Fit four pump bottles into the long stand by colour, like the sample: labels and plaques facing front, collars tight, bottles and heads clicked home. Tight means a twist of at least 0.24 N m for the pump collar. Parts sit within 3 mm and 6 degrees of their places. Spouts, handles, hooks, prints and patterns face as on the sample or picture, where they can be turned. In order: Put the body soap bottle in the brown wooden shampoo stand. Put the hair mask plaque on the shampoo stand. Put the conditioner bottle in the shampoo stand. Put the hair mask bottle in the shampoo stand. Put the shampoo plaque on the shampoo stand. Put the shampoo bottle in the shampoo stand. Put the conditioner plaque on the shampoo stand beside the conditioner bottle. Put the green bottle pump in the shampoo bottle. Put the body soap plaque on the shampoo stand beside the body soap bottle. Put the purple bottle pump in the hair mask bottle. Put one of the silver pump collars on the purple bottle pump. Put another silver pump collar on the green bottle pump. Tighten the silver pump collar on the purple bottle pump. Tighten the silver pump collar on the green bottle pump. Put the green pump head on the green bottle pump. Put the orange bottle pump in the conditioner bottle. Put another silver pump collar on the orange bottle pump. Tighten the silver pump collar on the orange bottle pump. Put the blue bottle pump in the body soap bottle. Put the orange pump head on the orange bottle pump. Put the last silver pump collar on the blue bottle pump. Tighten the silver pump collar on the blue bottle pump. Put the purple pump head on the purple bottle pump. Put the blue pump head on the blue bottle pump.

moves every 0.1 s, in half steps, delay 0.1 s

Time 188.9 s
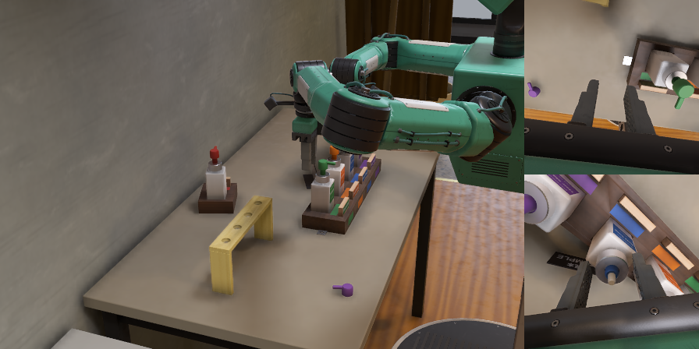C525 R551685685499600500567501426048e592640768 L524665614500600501537499593030e538603522

R503502499500384500500
R502502501500384500500
R502502501500386500500
R502500501500386500500
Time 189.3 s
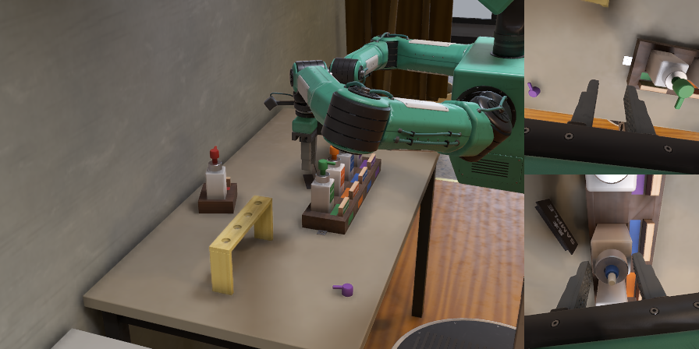C525 R551685685499600500600501501048e592639768 L524665614500600501537499593030e538603522

R503500499500386500500
R503502499500386500500e501490503
R502502501500388500500
R502500501502390501500
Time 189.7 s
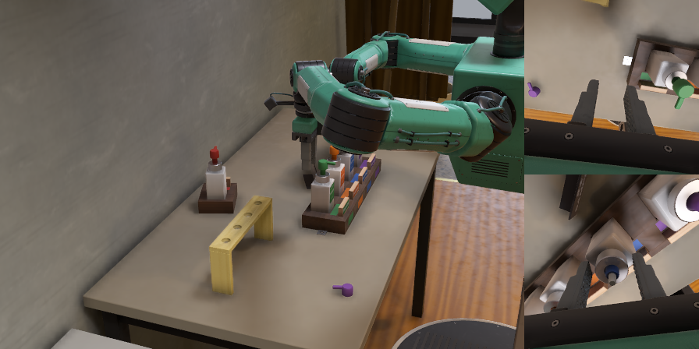C525 R551685685500600499574501567048e592638768 L524665614500600501537499593030e538603522

R502502501502404501500
R503502499500424500500
R502502501500456500500
R502500501500484500500
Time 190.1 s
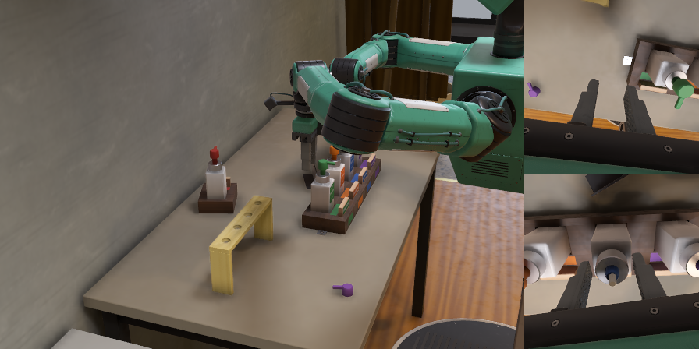C525 R551685685500600500519500598048e592638768 L524665614500600501537499593030e538603522

hold
R503502499500500500477
hold
hold
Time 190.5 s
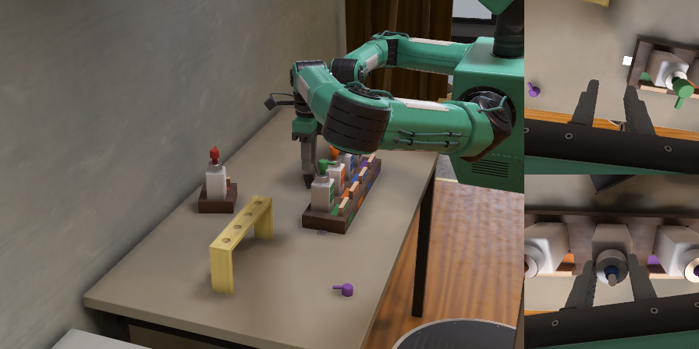C525 R551685685500600500516500599034e592638768 L524665614500600501537499593030e538603522

hold
R503502499500506500500
R503502499500530500500
R503502499500558500500
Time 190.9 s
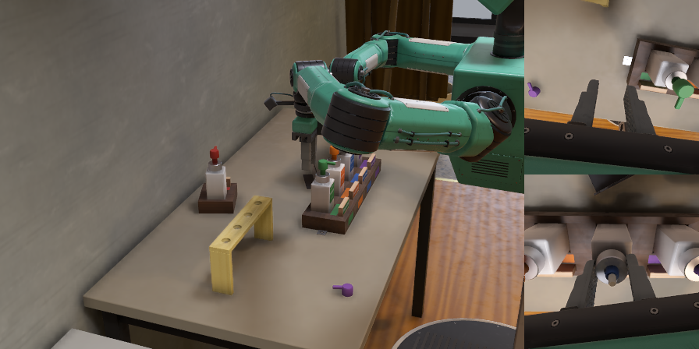C525 R551685685500600500520500598034e592638768 L524665614500600501537499593030e538603522

R503502499500584500500
R503504499499604502500
R503504499499612502500
R502504501500614500500
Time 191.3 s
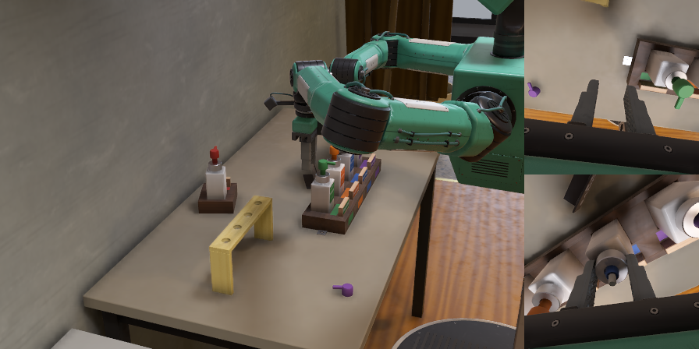C525 R551685685499600500575501566034e592638768 L524665614500600501537499593030e538603522

R503504499499614502500
R503504499499614502500
R502504501499616502500
R503504499499616502500
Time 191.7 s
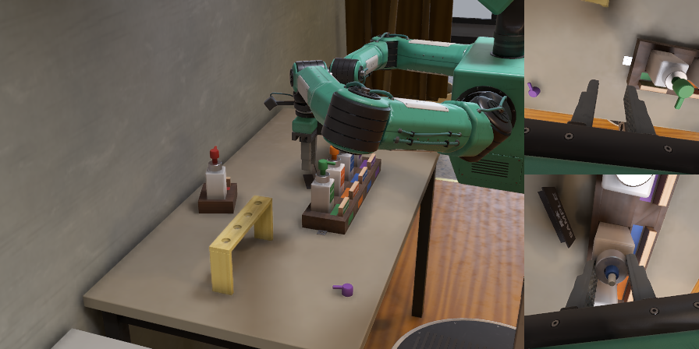C525 R551685685499600500599501489034e592639768 L524665614500600501537499593030e538603522

R502504501499616502500
R502504501499614502500
R502504501499614502500
R502504501499614502500
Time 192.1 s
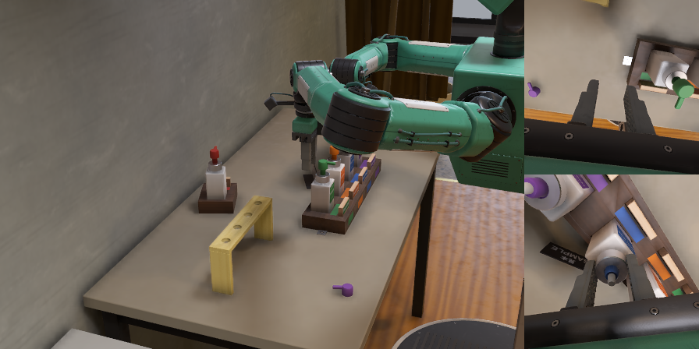C525 R551685685499600500550500413034e592641768 L524665614500600501537499593030e538603522

R502504501499616502500
R502504501499614502500
R502504501500614500500e500498500
R502504501500614500500
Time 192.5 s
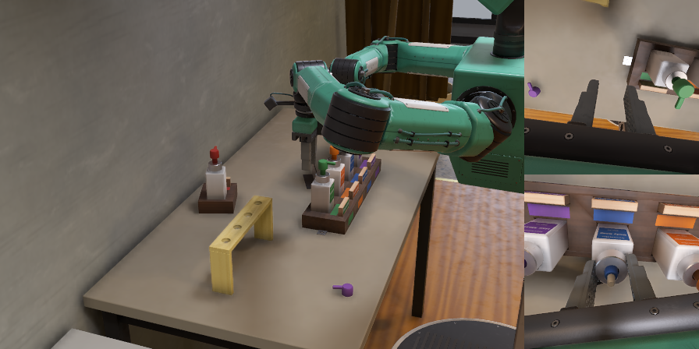C525 R551685685499600500479500402034e592642768 L524665614500600501537499593030e538603522

R502504501502614501500
R502504501500614500500
R502504501500614500500
R502504501502612501500
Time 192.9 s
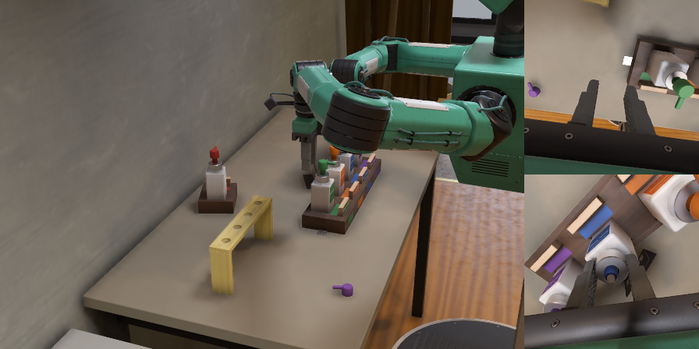C525 R551685685499600500414499450034e592642767 L524665614500600501537499593030e538603522

R502504501500596500500
R502504501500576500500
R502504501500544500500
R502504501500516500500
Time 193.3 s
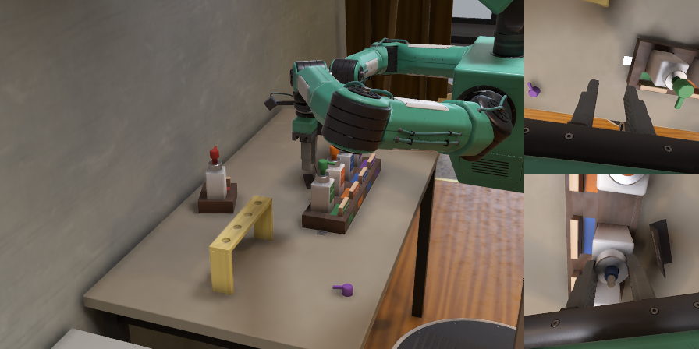C525 R551685685499600500401499513034e592644767 L524665614500600501537499593030e538603522

hold
hold
R502502501500500500514
hold
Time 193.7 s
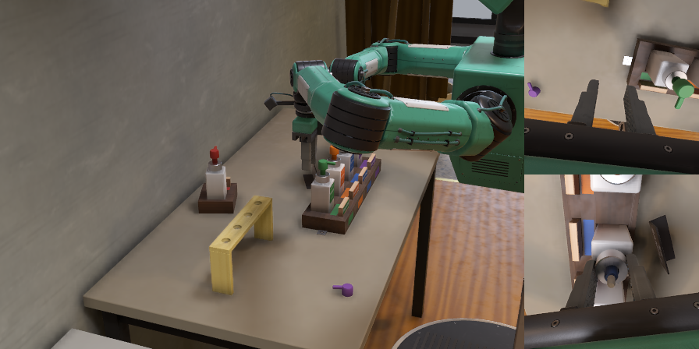C525 R551685685499600500401499514034e592644767 L524665614500600501537499593030e538603522

hold
R503500499502494501500
R503500499502470501500
R503500499500442500500
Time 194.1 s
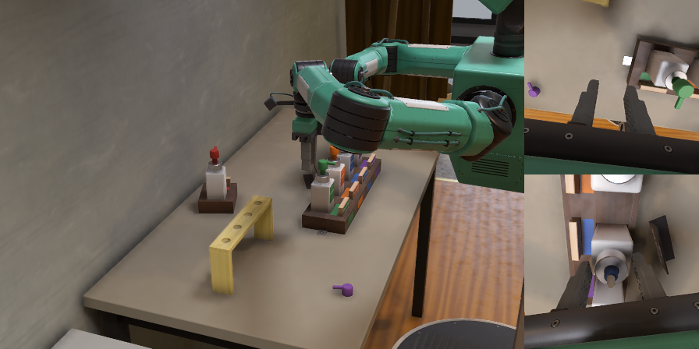C525 R551685685499600501401499510048e592644767 L524665614500600501537499593030e538603522

R502502501500416500500
R502502501500396500500
R503502499500388500500
R503500499500386500500
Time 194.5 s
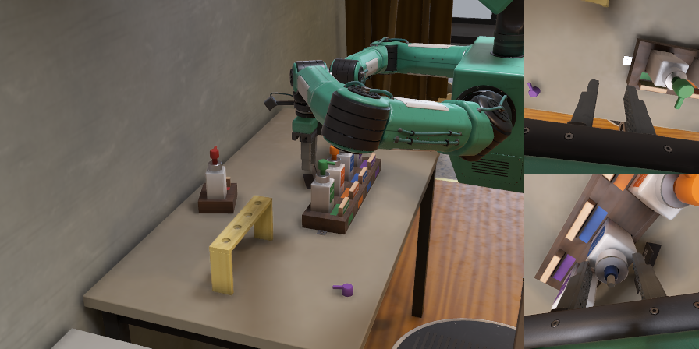C525 R551685685499600500415500448048e592643767 L524665614500600501537499593030e538603522

R502500501500388500500
R502502501500386500500
R502502501500384500500
R501500498500386500500
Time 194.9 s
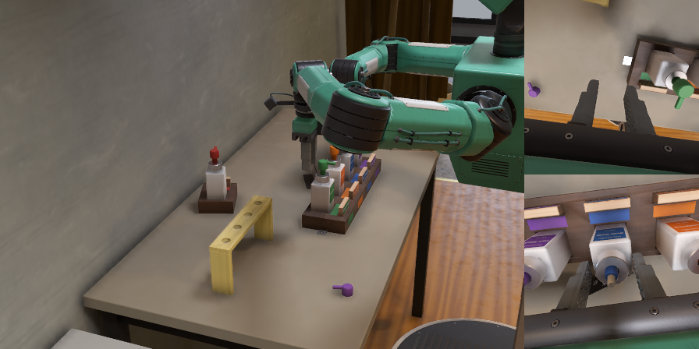C525 R551686685499600500480500402048e592642767 L524665614500600501537499593030e538603522

R501500498499386502500
R502500501499386502500e503486504
R504502502502386501500
R502502501502384501500
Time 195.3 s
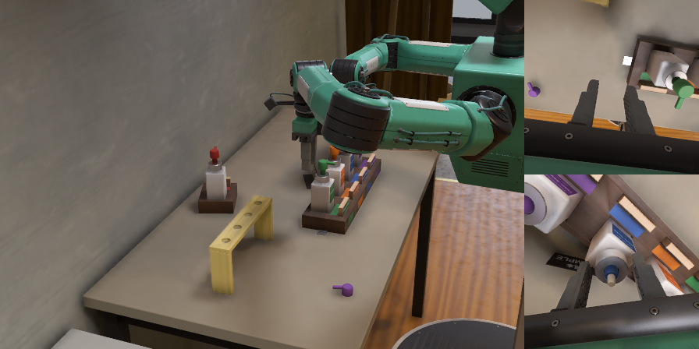C525 R551685685499600500559501419048e593641768 L524665614500600501537499593030e538603522

R503502499500384500500
R502500501500384500500
R502500501500386500500
R503500499500388500500
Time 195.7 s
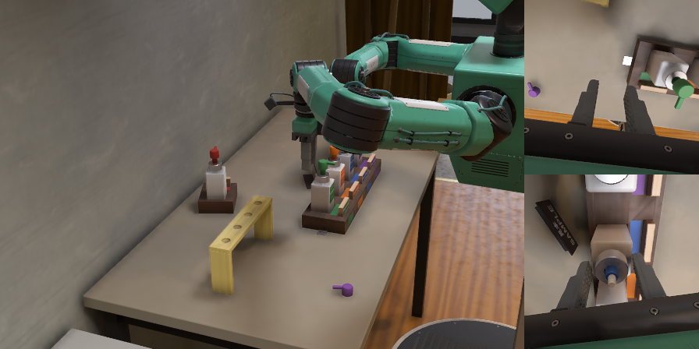C525 R551685685499600500599501490048e593639768 L524665614500600501537499593030e538603522

R503502499500384500500
R502502501500386500500
R502502501500386500500
R502500501502390501500
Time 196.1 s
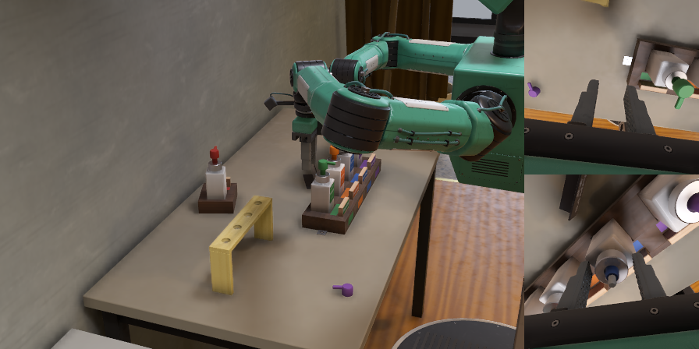C525 R551685685499600499566501575048e593639768 L524665614500600501537499593030e538603522

R503500499502404501500
R503500499500422500500
R503502499500456500500
R502502501
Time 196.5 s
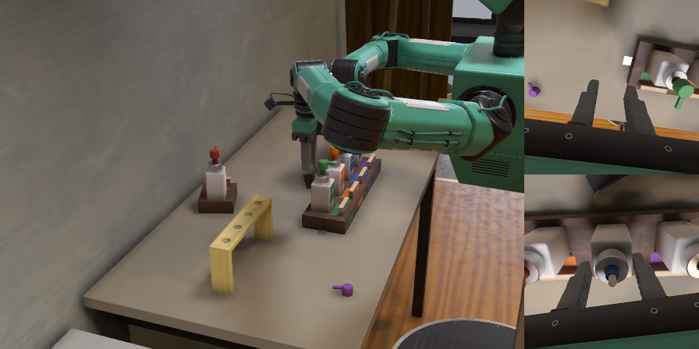C525 R551685685499600500518501598048e593639768 L524665614500600501537499593030e538603522

hold
R502500501500500500477
Re500494500
hold
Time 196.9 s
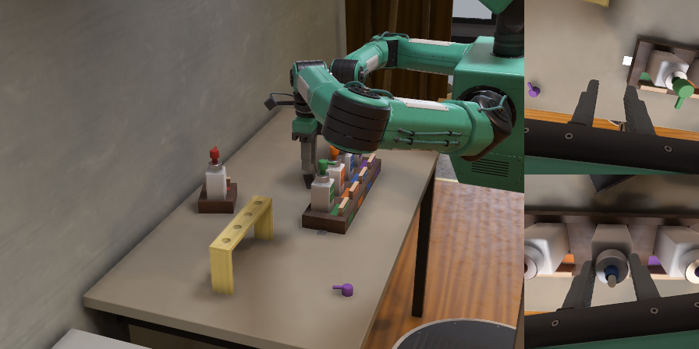C525 R551685685499600500516500599034e593639768 L524665614500600501537499593030e538603522

hold
R502502501500506500500
R502502501500530500500
R503502499500558500500
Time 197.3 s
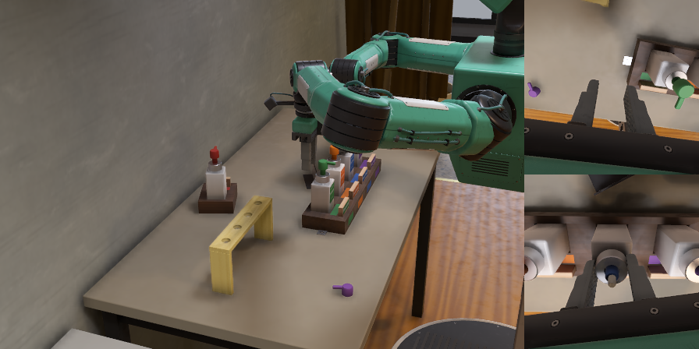C525 R551685685499600500525500597034e593638768 L524665614500600501537499593030e538602522

R503504499500586500500
R503504499500604500500
R502504501500612500500
R502504501500614500500
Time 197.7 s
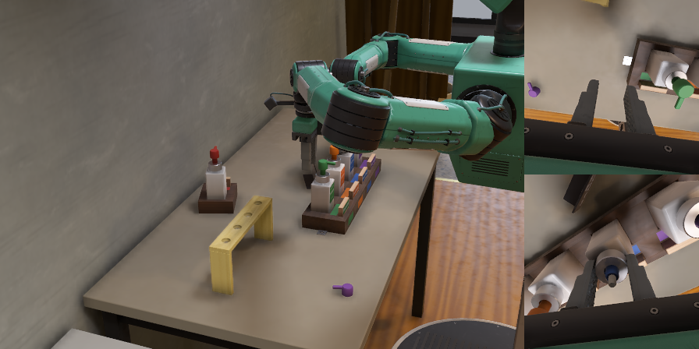C525 R551685685499600500575501566034e592639768 L524665614500600501537499593030e538602522

R502504501500614500500
R502504501499614502500
R502504501499614502500
R502504501499616502500
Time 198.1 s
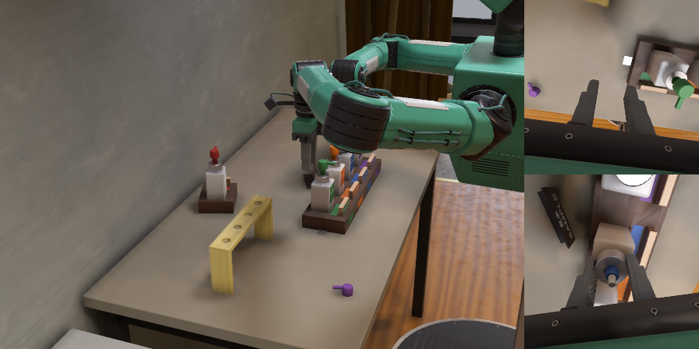C525 R551685685499600500599501489034e593640768 L524665614500600501537499593030e538602522

R502504501499614502500e500500500
R502504501499614502500
R502504501499614502500
R502504501499616502500
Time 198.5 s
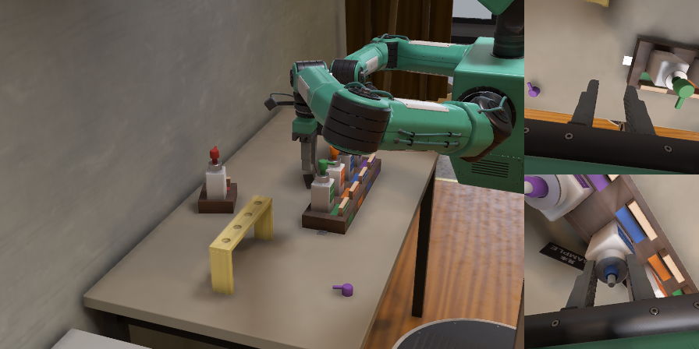C525 R551686685499600500558501419034e592640768 L524665614500600501537499593030e538603522

R502504501499614502500
R502504501499616502500
R502504501499614502500
R502504501499614502500
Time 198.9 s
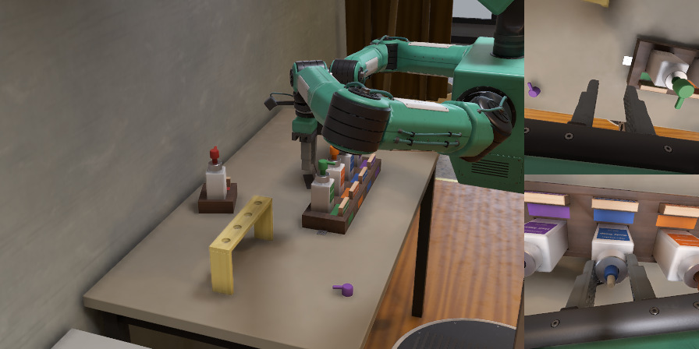C525 R551686685499600500479500402034e592642768 L524665614500600501537499593030e538603522

R502504501499616502500
R502504501501616503500
R502504501501614503500
R502504501499610502500
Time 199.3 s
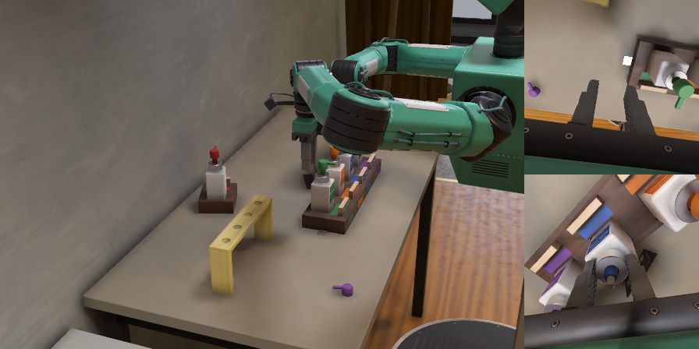C525 R551686685499600500409500459034e592644767 L524665614500600501537499593030e538603522

R502504501500598500500
R502504501500576500500
R502504501499544502500
hold
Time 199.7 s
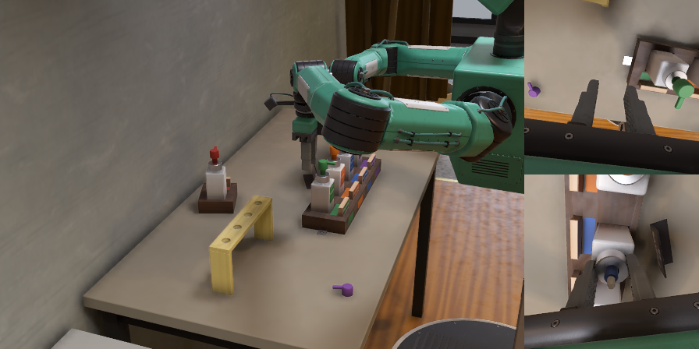C525 R551686685500600500401500511034e592645767 L524665614500600501537499593030e538603522

hold
hold
R502504501502500501514
R502502501
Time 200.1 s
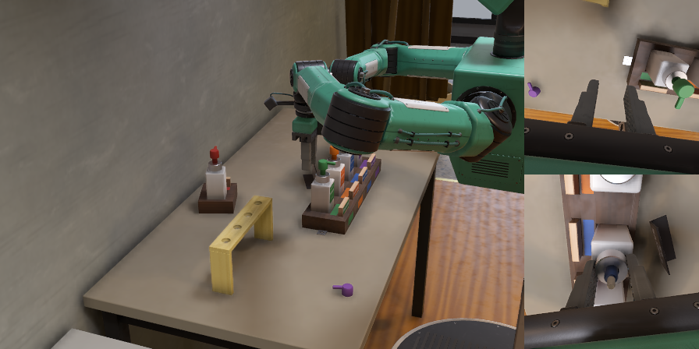C525 R551686685500600501401500515044e592645767 L524665614500600501537499593030e538603522

hold
R501500498499494502500
R503500499499470502500
R503500499500440500500
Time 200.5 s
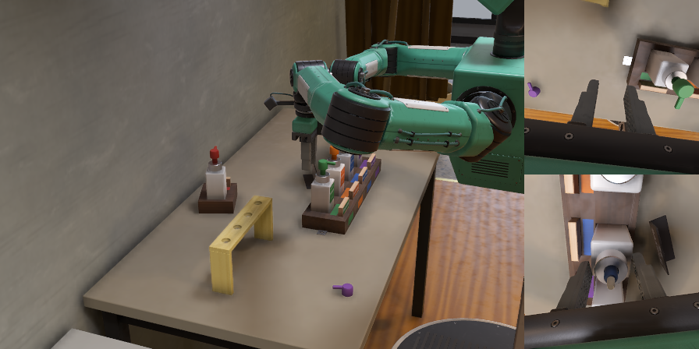C525 R551686685499600501401499511048e592645767 L524665614500600501537499593030e538603522

R502500501500412500500
R501502498500396500500
R503502499500390500500
R503502499500384500500
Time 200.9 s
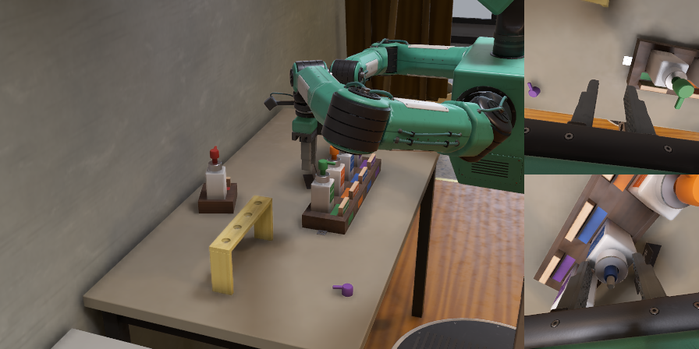C525 R551686685499600500415499448048e592644767 L524665614500600501537499593030e538603522

R502502501500386500500
R502502501500386500500e501484503
R502500501502386501500
R502500501502384501500
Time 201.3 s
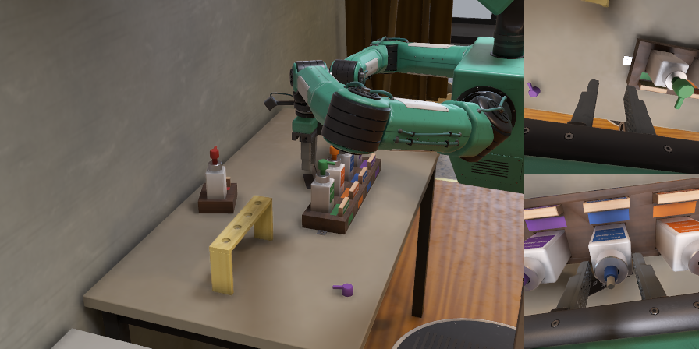C525 R551686685499600500481500402048e592642767 L524665614500600501537499593030e538603522

R503502499500384500500
R503502499500386500500
R502500501500386500500
R502500501500386500500
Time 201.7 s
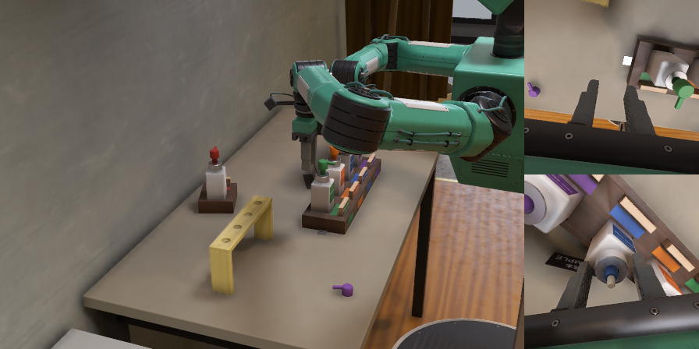C525 R551686685499600500561501421048e592641768 L524665614500600501537499593030e538603522

R502502501500388500500
R503502499500386500500
R503502499500386500500
R503500499500384500500
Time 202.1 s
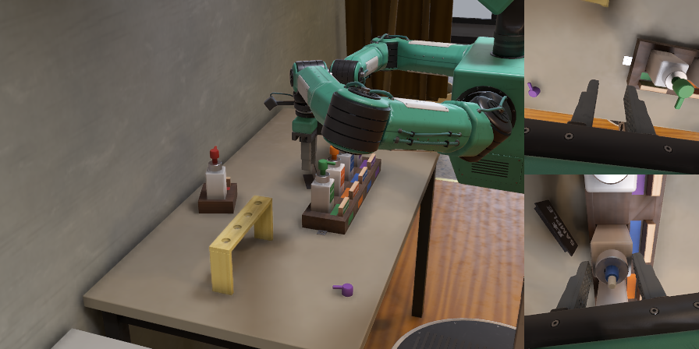C525 R551686685499600500600501501048e592640768 L524665614500600501537499593030e538603522

R502500501500384500500e500490500
R502500501500386500500
R502502501500386500500
R502502501500388500500
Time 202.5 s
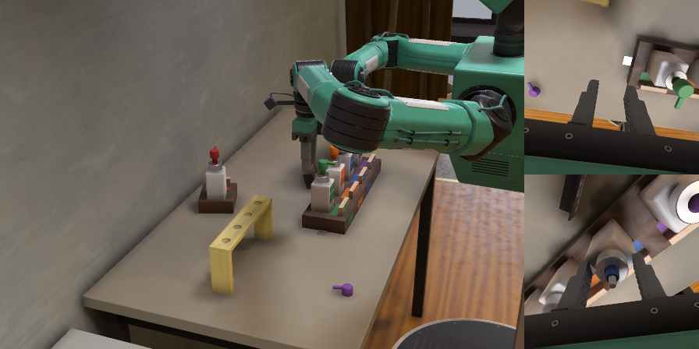C525 R551686685499600500574501568048e593639768 L524665614500600501537499593030e538602522

R502502501500402500500
R503500499502424501500
R503500499502456501500
hold
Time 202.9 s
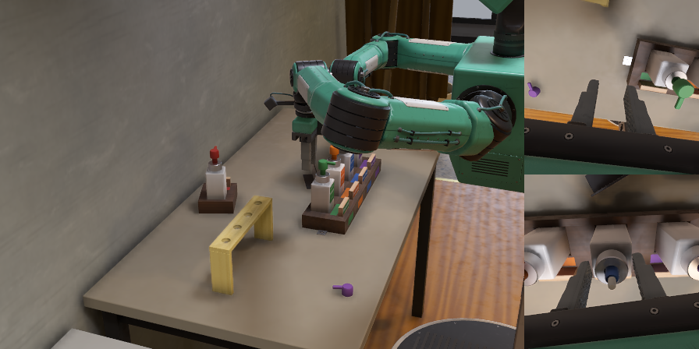C525 R551686685499600500519500598048e592639768 L524665614500600501537499593030e538603522

R502502501
R502502501500500500477
hold
hold
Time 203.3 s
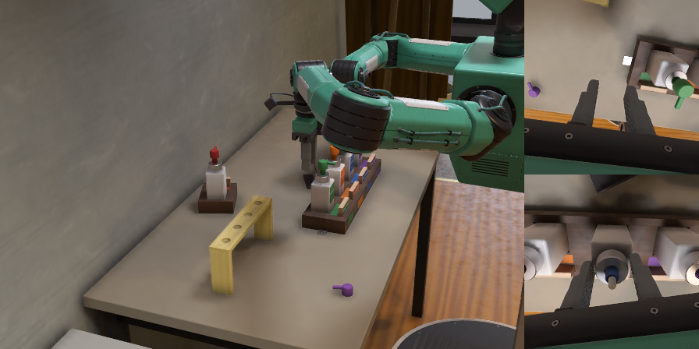C525 R551686685499600500515500599034e592638768 L524665614500600501537499593030e538603522

hold
R503502499500506500500
R503502499500530500500
R503502499500558500500
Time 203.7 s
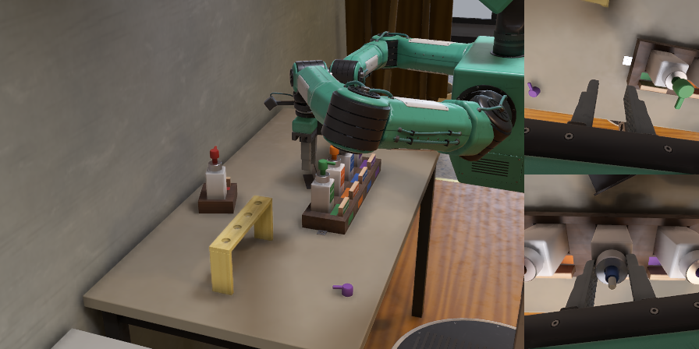C525 R551686685499600500519500598034e592638768 L524665614500600501537499593030e538603522

R503502499498586499500
R503504499497604501500
R503504499499614502500
R503504499499614502500e503500504
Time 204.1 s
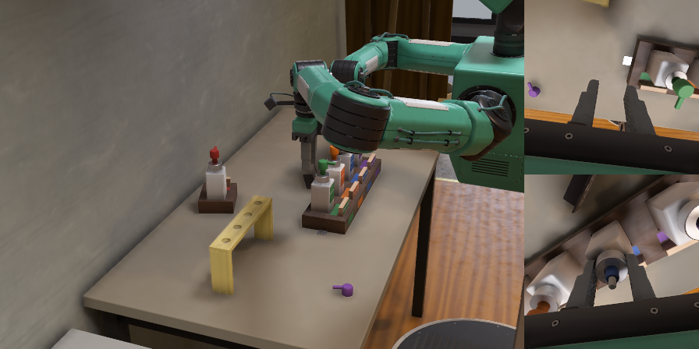C525 R551686685499600500575500566034e592639768 L524665614500600501537499593030e538603522

R503504499497614501500
R503504499499614502500
R503504499499616502500
R501504498499614502500
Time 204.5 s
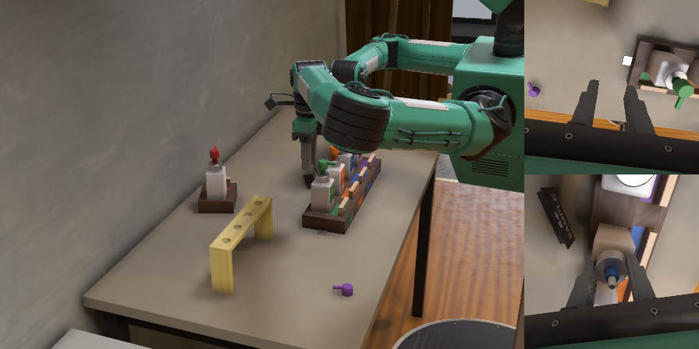C525 R551686685500600500599500489034e592640768 L524665614500600501537499593030e538603522

R501504498499614502500
R500504500499614502500
R500504500499614502500
R500504500499614502500
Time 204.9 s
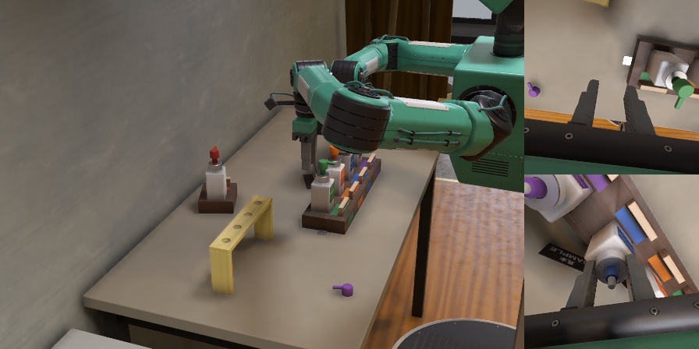C525 R551686685500600500559500419034e592641768 L524665614500600501537499593030e538603522

R500504500501614503500
R500504500501614503500
R502504501501614503500
R502504501501614503500
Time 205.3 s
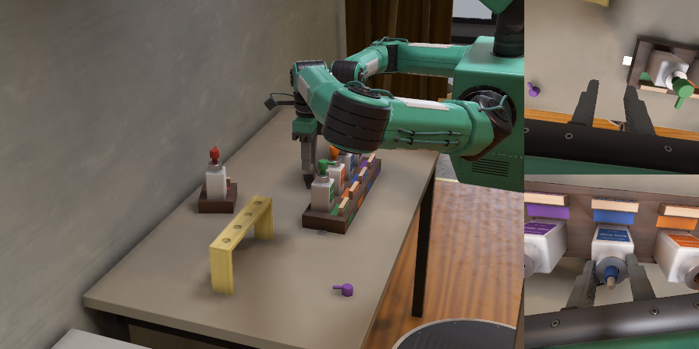C525 R551686685499600500479500402034e592643767 L524665614500600501537499593030e538603522

R502504501500614500500
R502504501500614500500
R502504501500616500500
R502504501500612500500
